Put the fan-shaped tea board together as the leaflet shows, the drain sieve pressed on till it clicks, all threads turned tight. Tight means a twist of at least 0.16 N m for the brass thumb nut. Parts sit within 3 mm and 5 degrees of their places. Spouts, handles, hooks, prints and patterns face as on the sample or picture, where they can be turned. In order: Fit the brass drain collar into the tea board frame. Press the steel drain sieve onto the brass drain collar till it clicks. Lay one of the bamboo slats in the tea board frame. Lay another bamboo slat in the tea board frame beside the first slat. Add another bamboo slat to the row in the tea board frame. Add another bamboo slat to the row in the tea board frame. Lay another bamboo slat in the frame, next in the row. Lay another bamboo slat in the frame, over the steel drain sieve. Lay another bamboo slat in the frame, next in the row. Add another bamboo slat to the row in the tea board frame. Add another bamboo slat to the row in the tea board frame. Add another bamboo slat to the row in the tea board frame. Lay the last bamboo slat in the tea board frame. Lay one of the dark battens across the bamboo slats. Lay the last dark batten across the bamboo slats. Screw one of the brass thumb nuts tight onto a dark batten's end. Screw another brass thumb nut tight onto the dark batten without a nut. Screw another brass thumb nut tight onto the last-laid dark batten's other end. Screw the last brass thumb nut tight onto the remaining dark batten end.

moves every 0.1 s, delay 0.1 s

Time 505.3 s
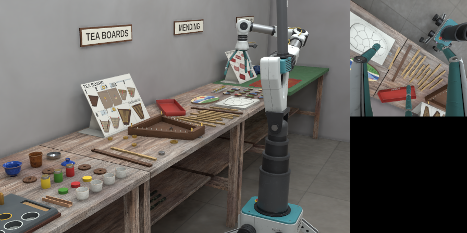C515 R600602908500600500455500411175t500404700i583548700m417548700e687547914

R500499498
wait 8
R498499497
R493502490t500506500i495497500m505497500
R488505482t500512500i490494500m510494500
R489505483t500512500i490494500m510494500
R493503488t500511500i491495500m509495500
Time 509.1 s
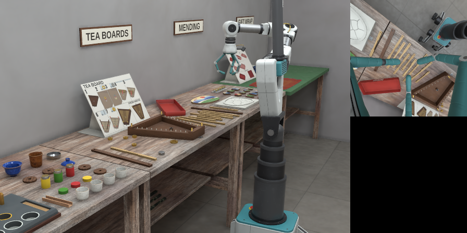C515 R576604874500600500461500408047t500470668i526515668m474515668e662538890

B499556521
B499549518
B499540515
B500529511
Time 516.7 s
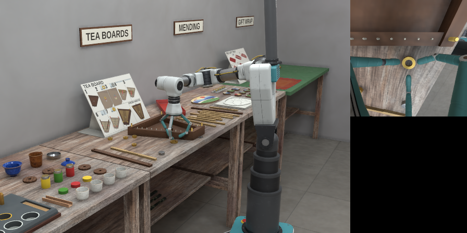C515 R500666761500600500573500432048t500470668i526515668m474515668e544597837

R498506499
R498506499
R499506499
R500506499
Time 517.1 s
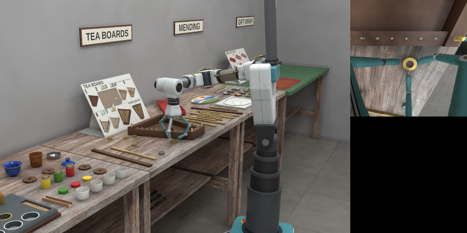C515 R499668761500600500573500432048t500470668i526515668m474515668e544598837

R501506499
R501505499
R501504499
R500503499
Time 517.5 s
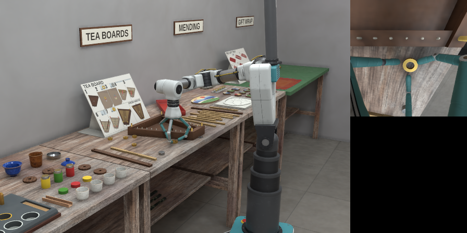C515 R499670761500600500573500432048t500470668i526515668m474515668e544600837

R500503499
R500503499
R501503499
R501503499
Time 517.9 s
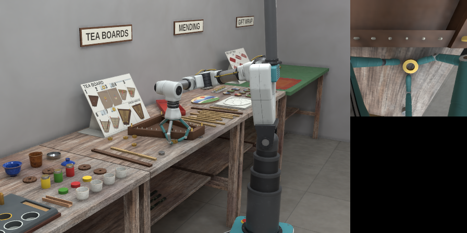C515 R499672761500600500573500432048t500470668i526515668m474515668e544600837

R501503499
R501499499t500499501
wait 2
R501499498
hold
Rt500499501
Rt500503500i497499500m503498500
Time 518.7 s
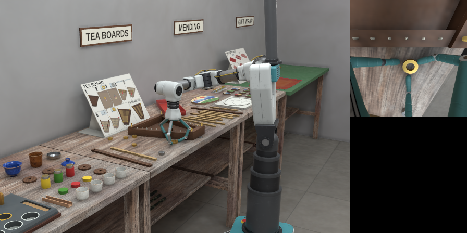C515 R499672761500600500573500432048t500469668i526515667m474515667e544600837

Rt500505500i496498500m504498500
Ri496498500m504498500
Rt500505500i496497500m504498500
Rt500505500i496497500m504498500
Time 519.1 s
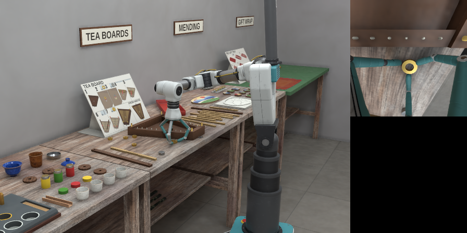C515 R499672761500600500573500432039t500474667i523513667m478513667e544600837

Rt500505500i496497500m504498500
Rt500501500i499500500m501500500
Rt500502498i496498498m503498498
Rt500504498i494497497m505497497
R500500499t500504498
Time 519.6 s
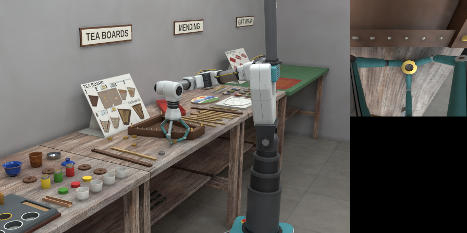C515 R499672761500600500573500432034t500477667i521512668m480512668e544600837

hold
hold
R501490499
R501480499
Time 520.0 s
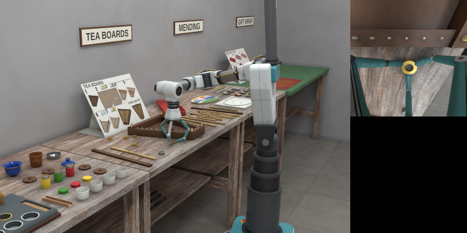C515 R499672761500600500573500432033t500478667i520512667m480511667e544600837

R500463500500499500500
R500452504500497500500
R498453521500492500500
R497463541500487500500
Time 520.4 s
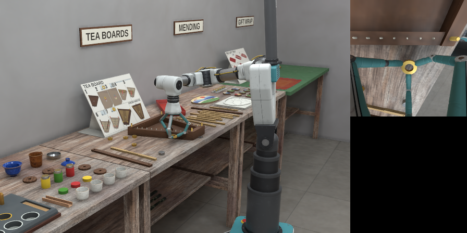C515 R498660762500600500575500434033t500478667i520512667m480511667e544594839

R496477558501484500500
R495488565500483500500i496496497
R495498565500483500500
R496506560500484500500
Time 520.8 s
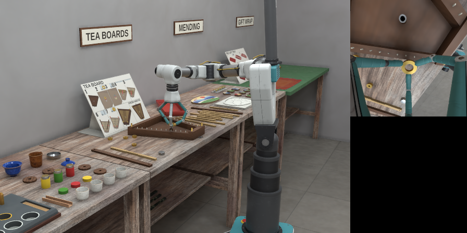C515 R496653780500600500585500448033t500478667i520512667m480511667e554589850

R497514547501489500500
R498520534
R499520518
R499517508
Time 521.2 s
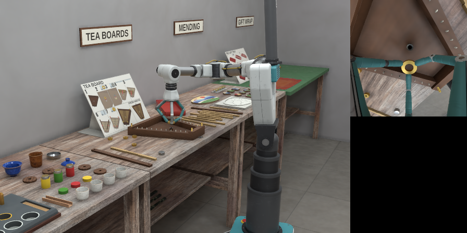C515 R495657795500600500591500458033t500478667i521512667m480511667e561590854

R500510501
R500505499
hold
hold
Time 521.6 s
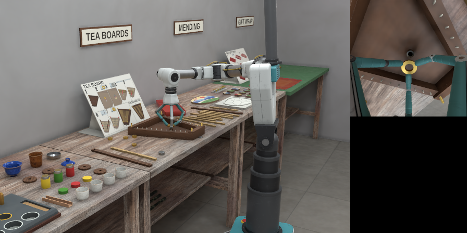C515 R495662797500600500591500459033t500478667i521512667m480511667e562592855

hold
hold
R501498499
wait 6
R501500506
R501502513
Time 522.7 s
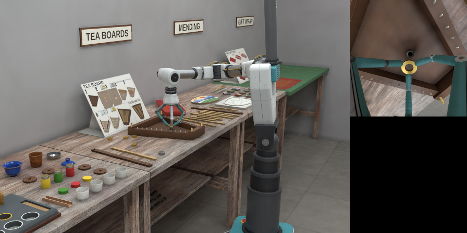C515 R495662798500600500591500459033t500478667i520512667m480511667e562592855

R501504519
R501506519
R501507513
R501507506
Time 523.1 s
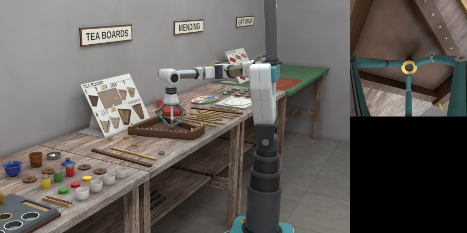C515 R495663804500600500591500459033t500478667i520512667m480511667e565592857

R501507501
R500506499
R500504499i495498499
hold
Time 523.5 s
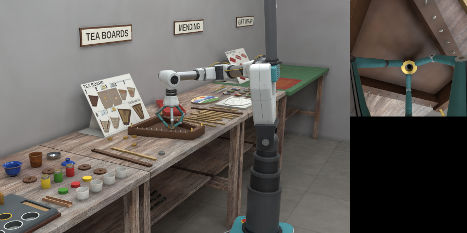C515 R495666805500600500591500459033t500478667i520512667m480511667e566593857

hold
hold
R501502499t500502499i497497498m503499498
R501506499
R501509499m503499499
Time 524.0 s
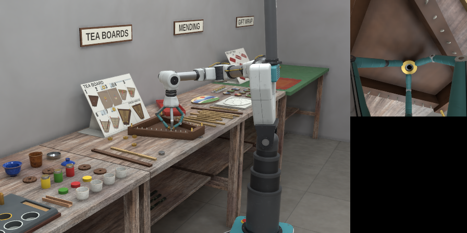C515 R495667805500600500591500459033t500477667i521512668m480512667e566593857

R500508499
hold
hold
hold
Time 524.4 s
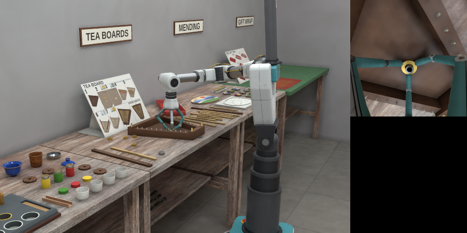C515 R495670805500600500591500459033t500477667i521512667m480512667e566594857

hold
R501499499t500501499i498499499m502499499
Rt500501500i499500500m501500500
Rt500499500i501500500m499501500
Rt500498500i502501500m498501500
Rt500497500i502501500m498501500
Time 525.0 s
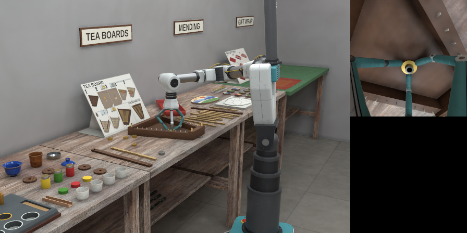C515 R495670805500600500591500459035t500477667i521512668m480512667e567594857

Rt500497500i502501500m497501500
Rt500497500i502501500m497501500
hold
hold
hold
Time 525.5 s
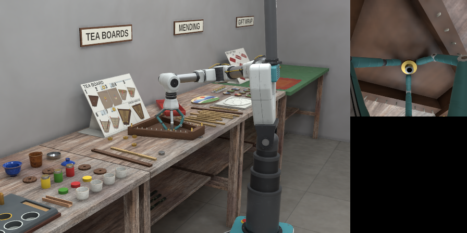C515 R495670805500600500591500459043t500472667i525514668m476514667e567594857

R501492498
R501484498
R500471499
R500461499
R500455499
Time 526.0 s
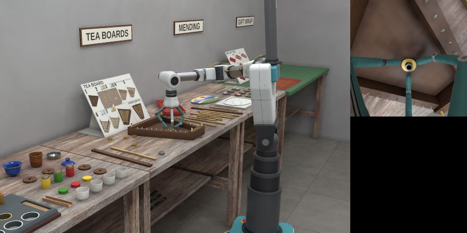C515 R495666805500600500591500459043t500472667i525514668m476514667e566593857

R501455499e499479503
R501459499
R501465499
R501474498
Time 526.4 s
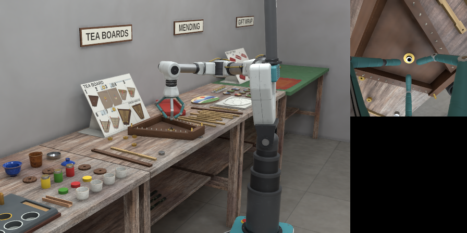C515 R495651805500600500591500459043t500472667i525514668m476514667e566586858

R501482498
R501490498
hold
R500497499
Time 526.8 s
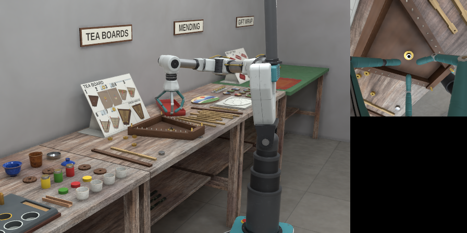C515 R495645805500600500591500459043t500472667i525514668m476514667e565583858

hold
hold
hold
Rt500497504i502502503m498501504
Rt500482518i514508517m486508518
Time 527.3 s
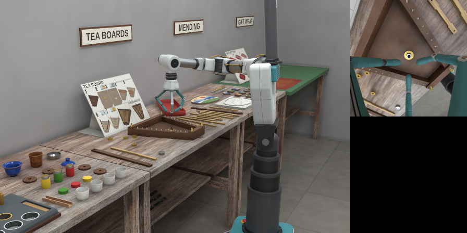C515 R495644805500600500591500459044t500472667i525514668m475514667e565583858

Rt500458529i535521529m465521529
Rt500445525i543525526m457525526
Rt500458512i534520513m465520513
Rt500480502i522513502m477513502
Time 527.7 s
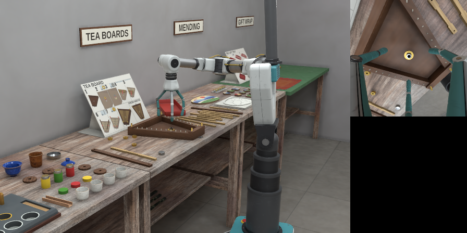C515 R495644805500600500591500459147t500417700i568539699m432539700e565583858

Rt500492499i511506499m489506499
hold
Rt500498500
R500499494t500507500i495497500m505497500
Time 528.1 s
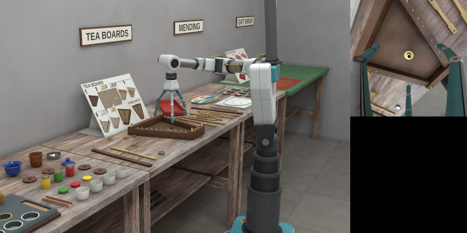C515 R495644805500600500591500459175t500403699i583548699m417548700e565583858

R499499486t500513500i490494500m510495500
R498499472t500511500i490494500m510494500
R496499456t500511500i490494500m509495500
R494499443t500512500i490494500m509494500
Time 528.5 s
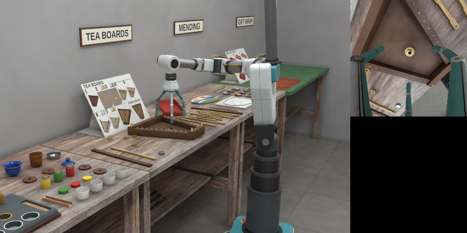C515 R494644800500600500591500458154t500417700i572541700m428542700e562583856

R493499434t500512500i490494500m509495500
R492499430t500512500i490494500m509495500
R492499429t500512500i490494500m510495500
R492498429t500512500i490494500m509495500
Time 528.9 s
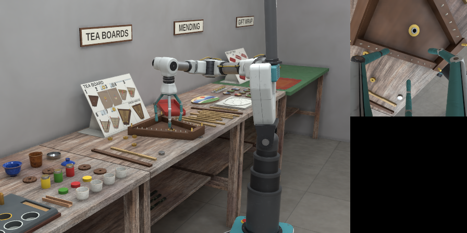C515 R492644778500600501591500459123t500433700i559534700m440535700e550585847

R493498429t500512500i490494500m509494500
R493499429t500512500i490494500m510494500
R493499428t500512500i490494500m510494500
R493500429t500512500i490494500m510494500
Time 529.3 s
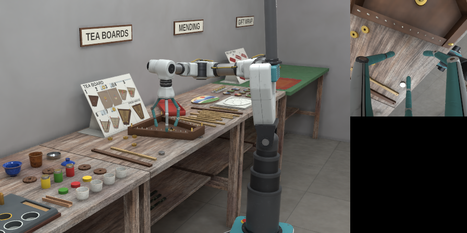C515 R490644755500600501591500459092t500450700i546526700m452527700e536585831

R493502429t500512500i490494500m510494500
R493506432t500512500i489494500m510494500
R493512436t500511500i489494500m511494500
R495518446t500505500i491495500m511494500
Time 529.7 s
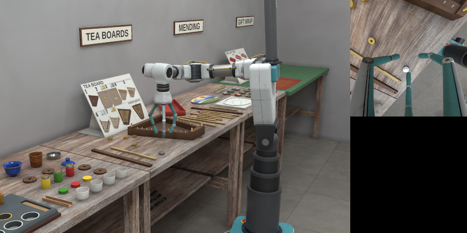C515 R487646731500600501591500459061t500466700i532518700m465520700e526585812

R497525461t500504500i495498500m505497500
R498526477i497499500m505497500
R499522489t500506499i495497499m505497499
R500515496t500500499i499499500m502499500
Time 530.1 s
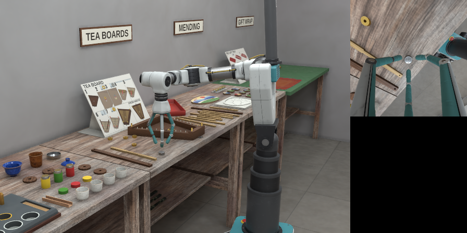C515 R486655718500600501591500459043t500473699i524514699m475514700e522590799

Rt500499500i501500500
R501503499
hold
hold
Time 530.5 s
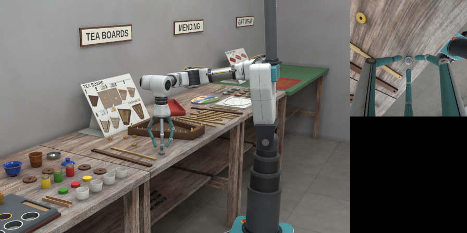C515 R486657718500600500591500459044t500471699i525514699m475514700e522591799

hold
R500503497
R499508495
R499512494
R500513496
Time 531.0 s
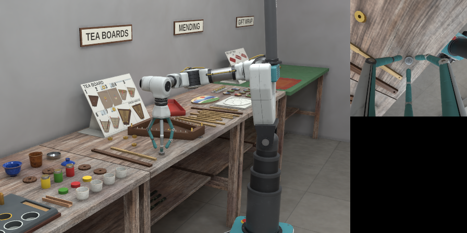C515 R486659717500600500591500459044t500472699i525514699m475514700e522592798

R500512498
R501510499
hold
hold
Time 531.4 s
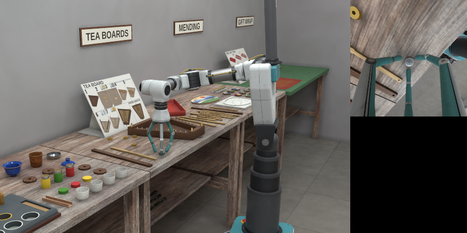C515 R486663717500600500591500459044t500472699i525514699m475514700e523594798

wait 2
Rt500505500i495497500m506497500
Rt500511500i490495500m510494500
Rt500503499i496498499m505497498
Rt500509497i489494496m512493496
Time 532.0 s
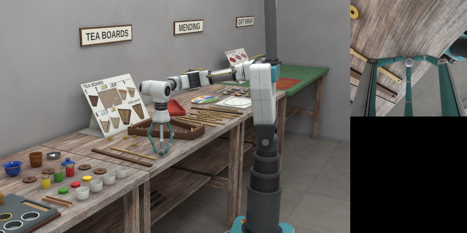C515 R486663717500600500591500459033t500477699i520512699m480511700e523594798

Rt500514495i482490493m518490493
Rt500516496i480488493m520489493
hold
hold
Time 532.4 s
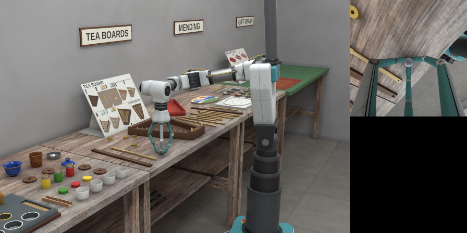C515 R486663717500600500591500459024t500481698i516510698m485509698e523594798

hold
R500491499
R500481499
R501465500
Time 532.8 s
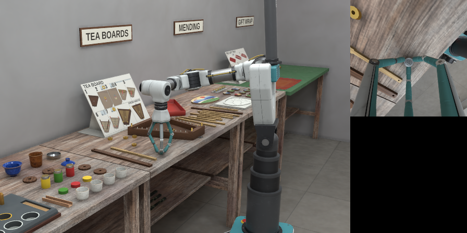C515 R486662717500600500591500459024t500482698i516510698m485509698e523594798

R502455504
R504456521500502500500
R506465540500504500500
R507478556500505500500
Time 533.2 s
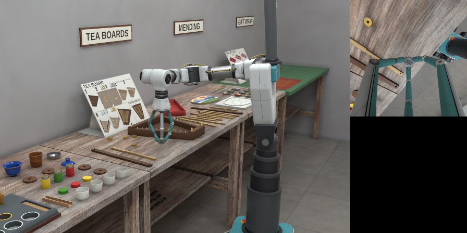C515 R486647723500600500590500457024t500482698i516510698m485509698e523586804

R508487564500505500500
R509494566500505500500
R509497566500505500500
R509499566500505499500
